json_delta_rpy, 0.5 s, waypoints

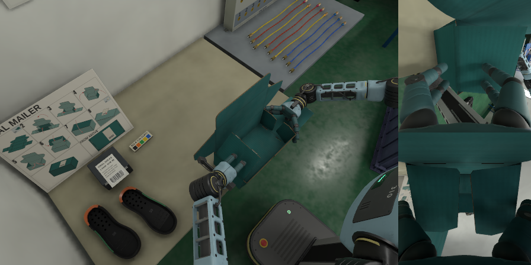R 457 -122 879, 2 99 -12, -100 2 -1, 112, tips 18 -94 113, 19 95 113, -19 95 112, -19 -93 114. L 449 159 942, 7 -67 -74, -2 -74 67, 59, tips 19 38 131, 19 -38 131, -19 -38 131, -19 40 131. Base. Camera 325 432 1722, 35 -33 -88, -70 -72 -1

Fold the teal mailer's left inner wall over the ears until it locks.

{"right": {"position": {"x": -2.4, "y": 1.5, "z": -5.3}, "rotation": {"roll": 4.0, "pitch": 0.2, "yaw": 1.0}, "thumb": {"thumb_x": 0.2, "thumb_y": 0.7, "thumb_z": 0.7}, "index": {"index_x": 0.0, "index_y": -0.3, "index_z": 0.3}, "middle": {"middle_x": 0.0, "middle_y": -0.3, "middle_z": 0.3}, "ring": {"ring_x": 0.0, "ring_y": -2.7, "ring_z": -2.8}}, "left": {"position": {"x": 1.7, "y": -20.0, "z": -21.8}, "rotation": {"roll": 3.8, "pitch": 0.6, "yaw": -0.9}, "grip": 0.54, "thumb": {"thumb_x": 0.0, "thumb_y": -0.7, "thumb_z": 0.0}, "index": {"index_x": 0.0, "index_y": -0.4, "index_z": 0.0}, "middle": {"middle_x": 0.0, "middle_y": -0.4, "middle_z": 0.0}, "ring": {"ring_x": 0.0, "ring_y": -3.6, "ring_z": -0.3}}}
